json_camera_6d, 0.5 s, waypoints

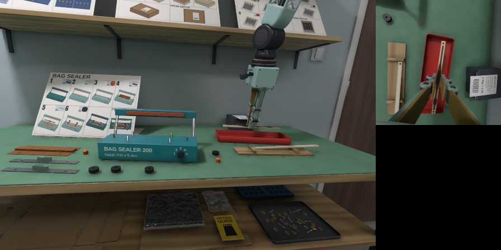R 284 -10 780, -4 92 39, 2 -39 92, 13. Base. Camera 237, 4 -97 -23
{"arm": {"position": [0.284, -0.010, 0.780], "rotation": [-0.999, -0.043, 0.007, 0.024, -0.394, 0.919], "gripper": 0.013}, "base": [0.000, 0.000, 0.000]}

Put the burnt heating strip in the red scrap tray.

{"arm": {"position": [0.284, -0.002, 0.781], "rotation": [-0.999, -0.041, 0.009, 0.025, -0.397, 0.917], "gripper": 0.007}, "base": [0.000, 0.000, 0.000]}
